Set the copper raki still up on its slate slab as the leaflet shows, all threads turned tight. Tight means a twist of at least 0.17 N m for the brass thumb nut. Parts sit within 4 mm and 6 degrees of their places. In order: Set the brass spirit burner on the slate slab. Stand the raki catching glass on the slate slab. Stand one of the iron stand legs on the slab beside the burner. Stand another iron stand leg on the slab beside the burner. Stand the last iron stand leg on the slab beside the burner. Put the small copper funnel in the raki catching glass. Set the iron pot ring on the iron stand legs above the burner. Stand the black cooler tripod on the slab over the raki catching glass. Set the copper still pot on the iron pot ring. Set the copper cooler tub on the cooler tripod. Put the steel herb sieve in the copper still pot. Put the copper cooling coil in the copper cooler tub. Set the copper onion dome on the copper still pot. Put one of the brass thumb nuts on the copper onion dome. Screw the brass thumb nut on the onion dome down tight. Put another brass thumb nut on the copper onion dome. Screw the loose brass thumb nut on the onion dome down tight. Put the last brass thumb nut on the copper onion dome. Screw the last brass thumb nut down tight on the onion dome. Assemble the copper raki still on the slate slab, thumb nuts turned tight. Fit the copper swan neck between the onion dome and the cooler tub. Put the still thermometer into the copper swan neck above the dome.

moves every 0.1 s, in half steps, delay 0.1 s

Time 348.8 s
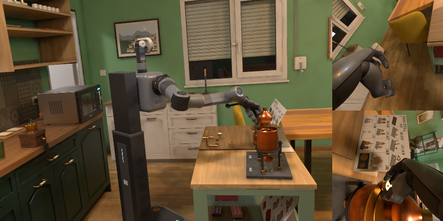C510 R622610692533588465572501570027t517525624i525569625m506569625r487540565e510563653 L489595906500600499418499442017t517477608i526431609m506456575r487460567e411603856

hold
R498500501500502500500t500505500i500495500m500495500r500500501
R498500501500504500500t501510498i500494498m500495498r500500499
R499498503500512500500t500502500i500497500m500498500r500500501
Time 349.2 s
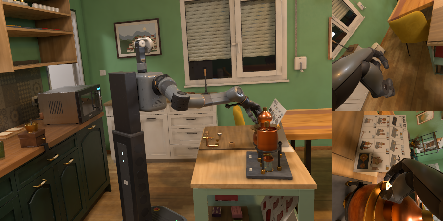C510 R622610692533588465572501570026t517525624i525568625m506568625r487540566e510563653 L489595906500600499418499442017t517477608i526431609m506456575r487460567e411603856

R501496504499526498500t500503499i500497499m500498499
R504496505497546499500t501511497i499493499m500494498r500500499
R507498506496568501500t503522493i499489497m500489496r500500497e554514521
R510496505496584499500t502519494i499490497m500490496
